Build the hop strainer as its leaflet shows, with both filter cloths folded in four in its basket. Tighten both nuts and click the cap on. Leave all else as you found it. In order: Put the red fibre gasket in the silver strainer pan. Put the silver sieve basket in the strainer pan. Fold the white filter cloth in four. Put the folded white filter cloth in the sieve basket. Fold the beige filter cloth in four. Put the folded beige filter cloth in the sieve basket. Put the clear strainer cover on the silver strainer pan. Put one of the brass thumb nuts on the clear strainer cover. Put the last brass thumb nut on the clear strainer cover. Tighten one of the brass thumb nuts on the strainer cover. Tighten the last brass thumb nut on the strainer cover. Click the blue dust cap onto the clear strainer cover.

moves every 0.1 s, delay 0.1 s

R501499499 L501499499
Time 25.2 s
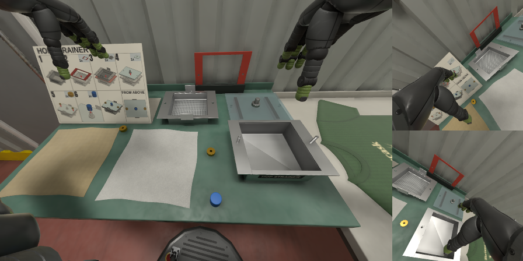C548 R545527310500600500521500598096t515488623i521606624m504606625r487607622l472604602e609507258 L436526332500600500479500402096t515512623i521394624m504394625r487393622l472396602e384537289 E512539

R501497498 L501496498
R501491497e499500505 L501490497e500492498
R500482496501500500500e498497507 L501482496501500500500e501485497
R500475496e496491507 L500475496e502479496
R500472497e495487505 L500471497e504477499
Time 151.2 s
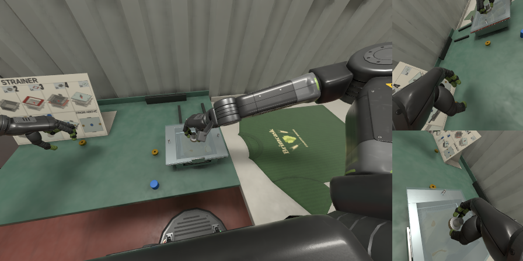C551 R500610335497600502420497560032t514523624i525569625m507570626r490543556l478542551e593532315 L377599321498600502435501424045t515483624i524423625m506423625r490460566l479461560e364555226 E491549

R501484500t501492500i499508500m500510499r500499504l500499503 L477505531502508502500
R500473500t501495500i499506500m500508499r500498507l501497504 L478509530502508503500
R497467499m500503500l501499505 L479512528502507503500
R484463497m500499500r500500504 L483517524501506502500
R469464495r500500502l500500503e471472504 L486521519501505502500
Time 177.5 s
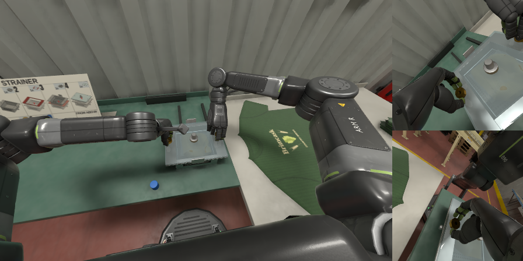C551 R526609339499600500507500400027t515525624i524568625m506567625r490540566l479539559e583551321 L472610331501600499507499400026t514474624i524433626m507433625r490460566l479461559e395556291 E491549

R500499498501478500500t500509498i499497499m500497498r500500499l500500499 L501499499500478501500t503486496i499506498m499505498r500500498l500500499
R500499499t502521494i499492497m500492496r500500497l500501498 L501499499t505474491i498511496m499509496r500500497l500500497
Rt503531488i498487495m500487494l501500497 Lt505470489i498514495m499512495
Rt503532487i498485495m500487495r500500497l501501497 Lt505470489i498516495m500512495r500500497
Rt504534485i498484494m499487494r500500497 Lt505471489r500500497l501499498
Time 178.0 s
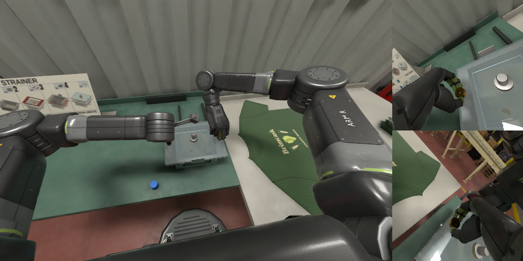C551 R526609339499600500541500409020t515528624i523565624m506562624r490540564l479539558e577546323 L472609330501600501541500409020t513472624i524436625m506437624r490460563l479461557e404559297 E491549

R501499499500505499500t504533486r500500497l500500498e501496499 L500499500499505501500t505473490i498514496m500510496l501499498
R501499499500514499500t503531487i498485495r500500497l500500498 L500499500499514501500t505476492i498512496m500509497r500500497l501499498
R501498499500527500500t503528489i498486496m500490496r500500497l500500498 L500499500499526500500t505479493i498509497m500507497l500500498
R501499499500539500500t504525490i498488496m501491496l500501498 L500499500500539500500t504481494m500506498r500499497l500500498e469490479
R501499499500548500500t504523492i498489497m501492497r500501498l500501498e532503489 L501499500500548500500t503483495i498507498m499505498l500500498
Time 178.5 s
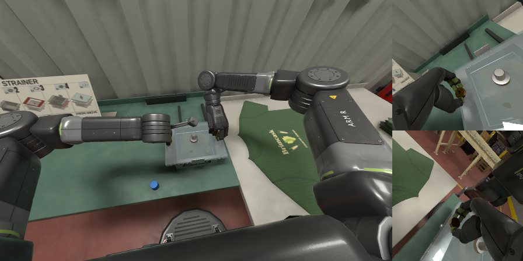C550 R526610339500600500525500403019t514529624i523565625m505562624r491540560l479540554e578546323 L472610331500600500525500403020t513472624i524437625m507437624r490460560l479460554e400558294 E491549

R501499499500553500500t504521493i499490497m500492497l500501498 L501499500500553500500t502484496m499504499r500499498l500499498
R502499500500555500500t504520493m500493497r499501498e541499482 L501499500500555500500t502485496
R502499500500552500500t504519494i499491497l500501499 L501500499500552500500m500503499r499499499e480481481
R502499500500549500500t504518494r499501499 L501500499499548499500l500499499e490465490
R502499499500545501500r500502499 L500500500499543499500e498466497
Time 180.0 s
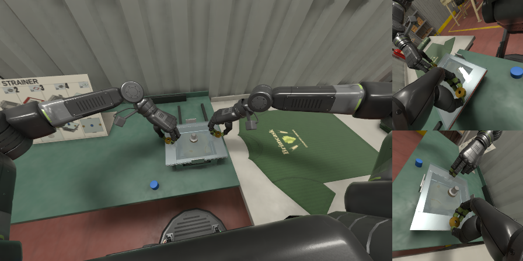C550 R527610339501600500406501534019t516530623i524567625m505563624r490543556l478542551e616538299 L473610331500600500406500534020t514472624i524436625m506437624r490457556l478458551e395552291 E491549

R501499498500535500500e505520499 L500499499501535501500
R501500498500541500500t503519494i498486496m500490496 L500500499501540501500t499488497m500505498
R501499498500547500500t502518494i498487496m500491496e492527511 L500500499501546501500t499489497i498507498m500504498
R501499498500551500500t502517494 L500500500500550501500t499490497
R501499498500552501500t501516495i498488497m500492497 L500500500500551501500t499492498i499506499m500503499
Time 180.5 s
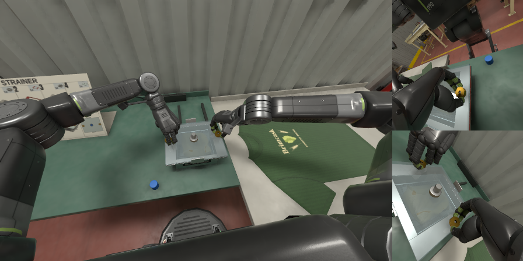C551 R527609339501600500438501578019t516530623i524567625m505563624r490543556l478542551e616545300 L473609331501600500439500579020t514472624i524435626m506437625r490457556l478458551e409553300 E491549

R501499498501545500500t500507498i499495499m500497499e468504528 L500500499500544501500t499497499i500503499m500502499e533496513
R500499498501536499500t499500500i500501500m500501500 L499499499501535501500t500501500i500501500m500501500
R500499498500523499500t500499500m500502500 L499499500501523502500t500502500i500499500m500499500
R500499499499512500500t500499500i500502500m500502500 L499499500501513502500t500502500i500499500m500498500e509493502
R500499499500496500500t500498500i500502500m500502500 L499500500500497501500t500503500i500499499m500497500e501490500
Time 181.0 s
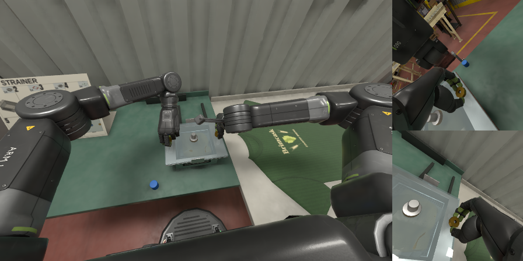C551 R527609339500600500509500600023t516528624i524568625m505564624r490543556l478542551e603550311 L473609331501600500508500600023t514473624i524433626m506436625r490457556l478458551e423551305 E491549

R499499499500482500500t500497500i500504500m500504500 L498500499500482500500t500504500i500497499m500496500e490493497
R499499499500466500500t500497500i500503500 L498499499500466500500t501504500i500495499m500495500r500500503l500502504
R499498499500454500500t500496500i500501500m500503501r500498502l500499501 L499499498501454500500t501502500i499496500r500501504l500501503
R500499499501450500500t499497500i500499500m501502501r500497504l500500503e532491470 L499499499500450500500i499499500r500502507l501502506
R499498499501452501500m501502501r500498506l500499503 L499499499500452500500t501500500r500501504l501501504
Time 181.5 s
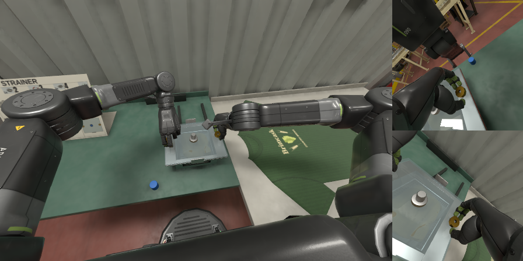C551 R527610338500600499473501596030t516525624i524572625m505568624r490542556l478542551e611549304 L473610331500600500473500596033t514477624i524428625m506430625r490458558l478460553e416550303 E491549

R499498499500455501500 L499498499500455499500r500499504l500500503
R499498499500458501500r500501503l500499502 L498499498500458499500r500500502l500500502
R499498500500461501500r500500502 L498499499500461499500r500500502l500500502e468496480
R499498500500462501500r500500502e499496502 L499499499501463500500
R499498500500461501500l501500502e495506506 L500499499501461500500r500501501
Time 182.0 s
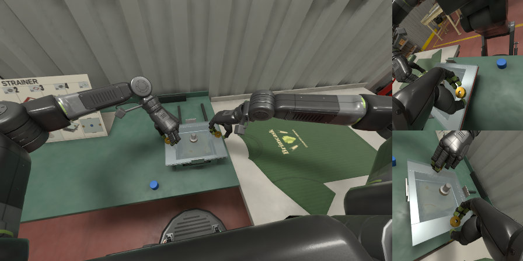C551 R527610338501600499415501553033t515523624i524572625m506570625r490541563l478540555e618546297 L473610331500600500414500552033t515477624i523429625m506429625r490459564l478461558e399551294 E491549

R499498500501459501500 L500498498501459500500r500501501l501500501
R499500498500456501500 L499499498500457499500
R499500499500458501500r500500501l500500501 L499500499500459499500r500500501
R498499499500462500500 L499499499500463499500r500500501
R499499499500466500500r500500501l500499501 L500498499500466500500e497473493
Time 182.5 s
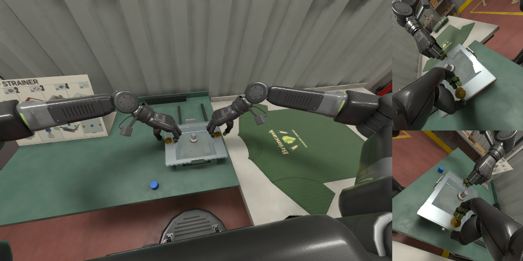C550 R527610339500600499401500486033t515523624i524571625m506571625r490540564l479540557e613550303 L472610331499600500401499486033t515478624i523429625m506429625r490460565l479461560e388545285 E491549

R500499498500467500500e479504518 L500498498500467500500
R500499499500467500500 L501499498500468500500e501486498
R499498499501467500500r500500501l501500501e483500512 L501499498500467500500e497510499
R499499499500468500500t500500501e485502509 L499500499500467500500e495529500
R499499500500466499500m500501500 L499499500501465500500e498539503
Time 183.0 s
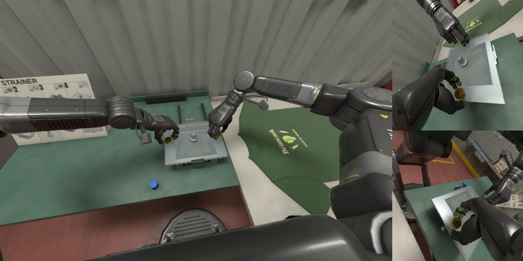C551 R527609339500600500424500435033t515523624i524571625m506570625r490540565l479539558e603552311 L473610331499600499423499436033t515478624i523429625m506429625r490460566l479461560e387537283 E491549

R498500500500456499500e462499522 L499499500500456500500e509539511
R498500499500447499500t500503500i500497500m500497500 L500499500500447500500t500498500i500502500m500502500
R499499499500443499500t500506500i500495500m500495500e457496519 L500498500501442500500t500495500i500504500m500504500
R500499499501444499500t500506500i500495500e461490515 L500498500501444501500i500504500
R500498499501453499500t500501500i500495500m500495500e468481511 L501499499500453501500t500499500i500504500m500504500
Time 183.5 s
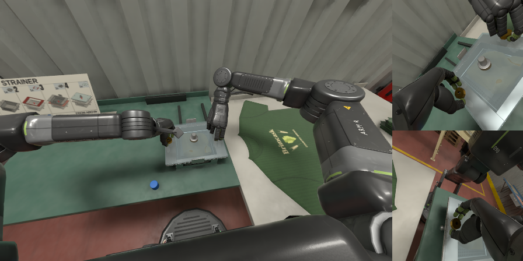C551 R527610339500600499490499401029t515525625i524569625m506568625r490540566l479539559e586552320 L473610331500600499489499401030t515476624i523430625m506431625r490460566l479461560e393551289 E491549

R500498498500464499500t500508498i499497499m500497499e475476507 L501499499500464501500t501501500i500504500m500504500
R500499499500480499500t501521493i499492497m500491496r500500497l500500498 L501500499500479501500t502496499i500501500m500501500
Rt502533487i498488495m499488494 L500499499t502484496i499506498m500505498r500500498l500500498
R500499498t501530488r500500497l500500497 Lt503470490i499512496m500511495r500500497
Rt501529489i498488497m499487495r500500497 Lt504463484i498516494m499516492l500500497
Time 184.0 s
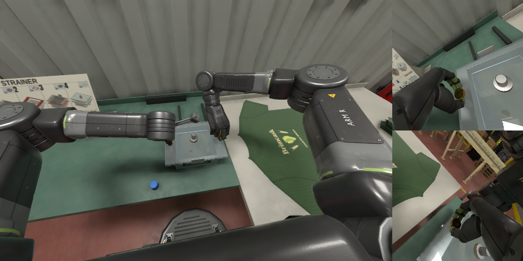C551 R527610339501600500541499409020t517529624i523563624m506565624r490540564l479540558e576545323 L473610331500600499541499409023t515474624i523435625m506435625r490460566l479461559e405554297 E491549

Rr500500497l501501498 Lt504465485r500500497
R500498498500506500500t500528490i499490497m500488496r500500497l501501498 L499498500500506501500t504465485m499517493r500500497l501499497
R500499498500515500500t500526491i499491497m500490496r500500497l500501498 L499498500500515501500t504467486i498514495
R500499497500528500500t500522493i499493498m500492497l500500498e515502496 L499498499500528500500t503470488i498512496m500515494r500500497l501499498
R500499497500540500500t500518494i499495498m500493497r500501497l500500498 L499499499500540500500t501472490i499511497m500513495l500500498
